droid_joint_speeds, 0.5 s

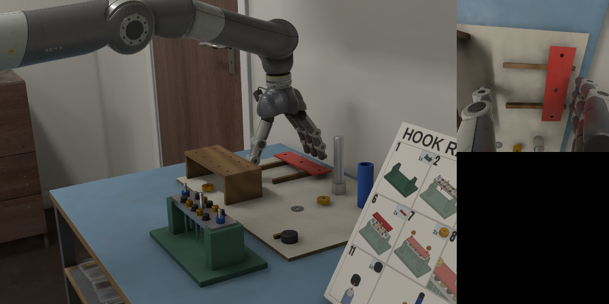R joints -1 79 13 30 -37 82 -12, 843 55 49, 4 0 -100, 100 -7 4, 152, tips 0 -93 176, 30 91 178, 0 91 178, -30 90 178. Torso joints 772. Base. Camera -24 -1138 540, 49 82 -31, 85 -53 -5

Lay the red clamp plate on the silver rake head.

[0.00, 0.05, 0.00, -0.03, 0.01, -0.02, 0.01, 0.00, 0.000, 0.000, 0.000, 0.000, 0.000, 0.000, 0.000, 0.000, 0.000, 0.000, 0.000, 0.000, 0.000, 0.000, 0.000, 0.000]
